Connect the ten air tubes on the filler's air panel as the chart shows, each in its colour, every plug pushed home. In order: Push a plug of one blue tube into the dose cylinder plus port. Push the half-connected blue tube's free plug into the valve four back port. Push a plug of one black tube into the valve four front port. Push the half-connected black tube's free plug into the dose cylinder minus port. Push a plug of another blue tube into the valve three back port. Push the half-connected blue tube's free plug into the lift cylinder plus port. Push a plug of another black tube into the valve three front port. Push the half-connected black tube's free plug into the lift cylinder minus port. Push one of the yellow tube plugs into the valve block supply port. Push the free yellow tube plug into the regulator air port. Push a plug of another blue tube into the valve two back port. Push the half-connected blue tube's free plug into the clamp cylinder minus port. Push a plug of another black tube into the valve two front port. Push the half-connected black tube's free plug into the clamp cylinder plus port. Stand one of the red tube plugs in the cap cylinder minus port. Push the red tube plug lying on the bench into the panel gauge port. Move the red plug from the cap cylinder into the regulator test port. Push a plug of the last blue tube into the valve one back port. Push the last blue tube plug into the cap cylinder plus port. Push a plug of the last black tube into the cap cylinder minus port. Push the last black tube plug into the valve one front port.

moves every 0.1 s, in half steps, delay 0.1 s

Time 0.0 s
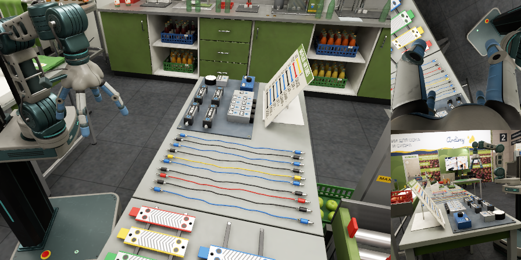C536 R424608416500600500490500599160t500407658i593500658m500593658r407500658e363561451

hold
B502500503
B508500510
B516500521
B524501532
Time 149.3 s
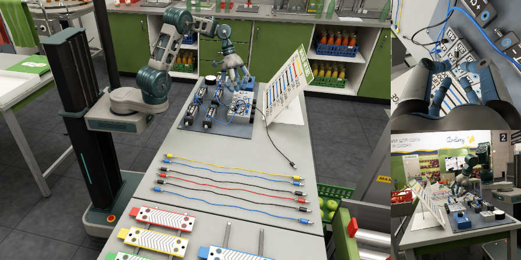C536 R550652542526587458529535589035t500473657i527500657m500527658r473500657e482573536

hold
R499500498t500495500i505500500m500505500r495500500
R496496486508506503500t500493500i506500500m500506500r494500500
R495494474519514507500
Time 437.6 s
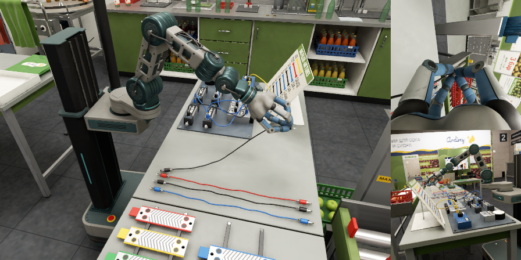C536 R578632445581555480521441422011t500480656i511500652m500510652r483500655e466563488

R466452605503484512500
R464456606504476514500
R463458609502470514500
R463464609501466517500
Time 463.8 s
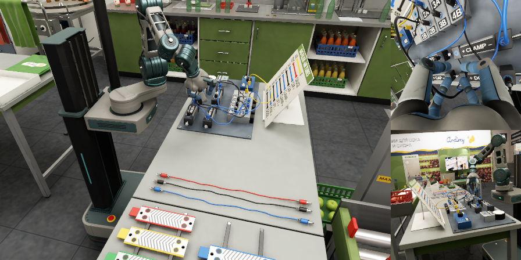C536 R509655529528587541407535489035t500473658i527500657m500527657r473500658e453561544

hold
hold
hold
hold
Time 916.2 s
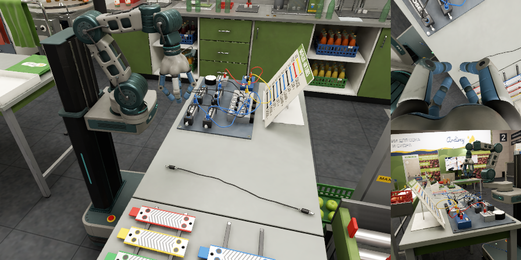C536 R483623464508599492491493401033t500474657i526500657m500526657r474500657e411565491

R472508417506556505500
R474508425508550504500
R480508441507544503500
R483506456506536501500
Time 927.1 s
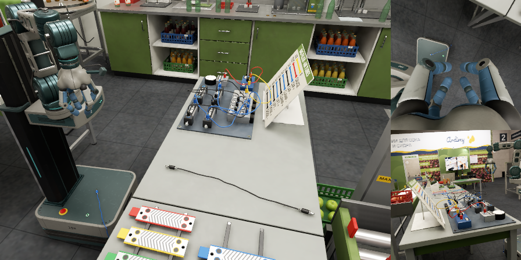C536 R400626452500600500437500422033t500474657i526500657m500526657r474500657e347561502

hold
R500502500
R500508500e500508500
R500514500e500516500
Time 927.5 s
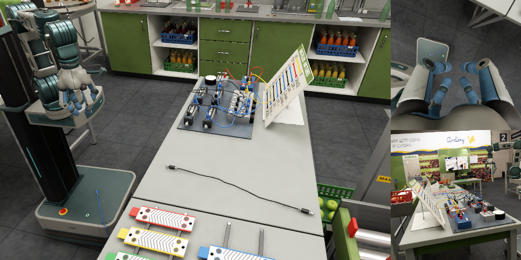C536 R400627452500600500437500422033t500474657i526500657m500526657r474500657e347562502

R500520500e500524500
R500526500e500528500
R500534500e500534500
R500540500e500538500
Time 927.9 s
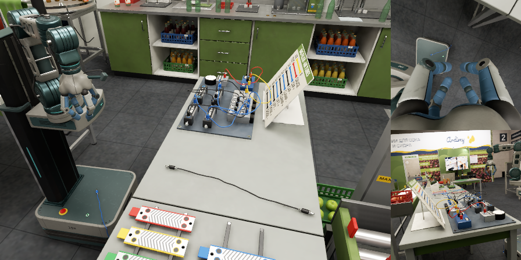C536 R400633452500600500437500422033t500474657i526500657m500526657r474500657e347568502

R500546500e500540500
R500550500e500540500
R500548500e500540500
R500540500e500540500
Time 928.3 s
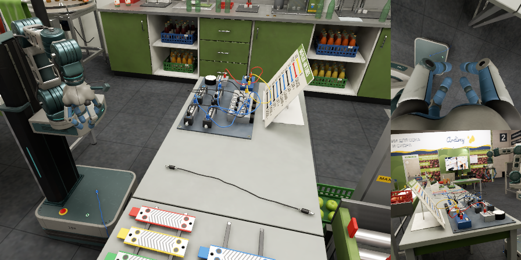C536 R400643452500600500437500422033t500474657i526500657m500526657r474500657e347576502

R500538500e500540500
R500538500e500540500
R500540500e500540500
R500540500e500540500
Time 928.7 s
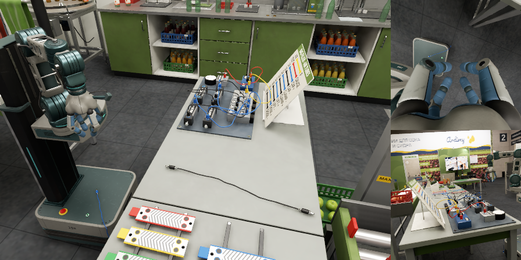C536 R400652452500600500437500422033t500474657i526500657m500526657r474500657e347585502

R500540500e500540500
R500540500e500540500
R501540502e500540500
R501538502e500540500
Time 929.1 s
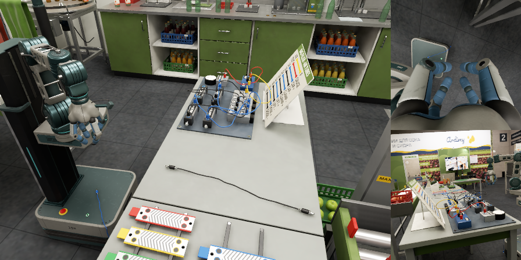C536 R400660452500600500437500422033t500474657i526500657m500526657r474500657e347594502

R500538500e500540500
R500538500e500540500
R500538500e500540500
R500540500e500540500
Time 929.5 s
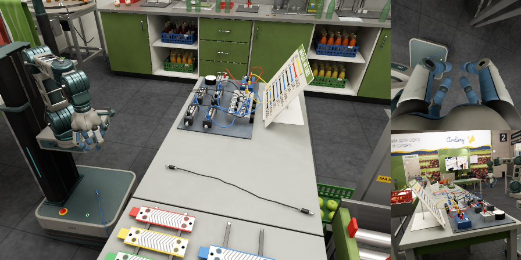C536 R400669452500600500437500422033t500474657i526500657m500526657r474500657e347602502

R500540500e500540500
R500540500e500540500
R500540500e500540500
R500540500e500540500
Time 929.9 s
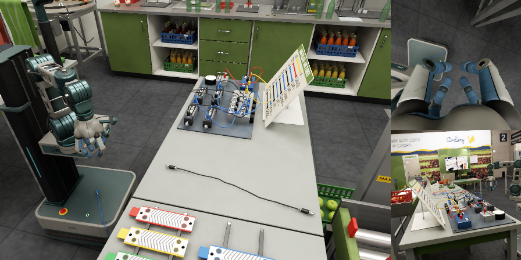C536 R400677452500600500437500422033t500474657i526500657m500526657r474500657e347611502

R500538500e500540500
R500538500e500540500
R500542500e500540500
R500542500e500540500
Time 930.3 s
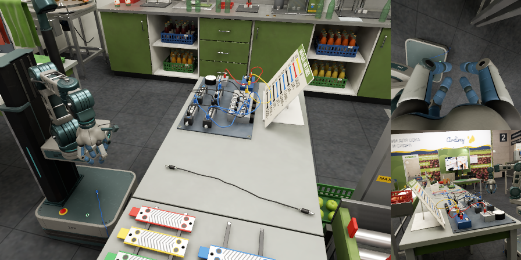C536 R400687452500600500437500422033t500474657i526500657m500526657r474500657e347620502

R500540500e500540500
R500538500e500540500
R500538500e500540500
R500540500e500540500
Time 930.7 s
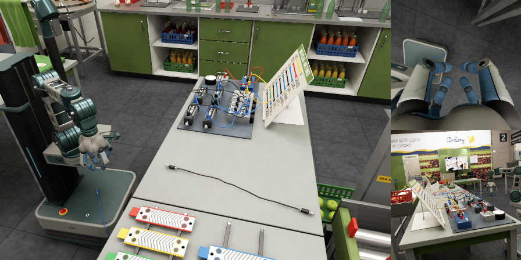C536 R400695452500600500437500422033t500474657i526500657m500526657r474500657e347628502

R500542500e500540500
R500540500e500540500
R500538500e500540500
R500538500e498540501
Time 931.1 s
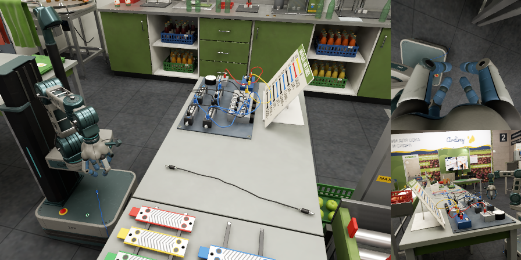C536 R400703452500600500437500422033t500474657i526500657m500526657r474500657e347637501

R500540500e500540500
R500540500e500540500
R500540500e500540500
R500540500e500540500
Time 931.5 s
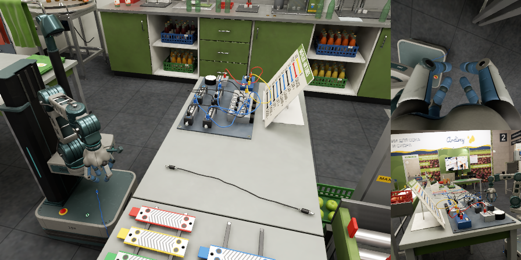C536 R400712452500600500437500422033t500474657i526500657m500526657r474500657e347645502

R500540500e500540500
R500538500e500540500
R500538500e500540500
R500536500e498540501
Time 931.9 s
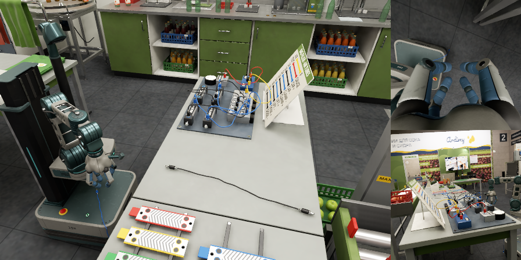C536 R400720452500600500437500422033t500474657i526500657m500526657r474500657e347654501

R500530500e500540500
R500522500e500534500
R500516500e500520500
R500510500e500508500
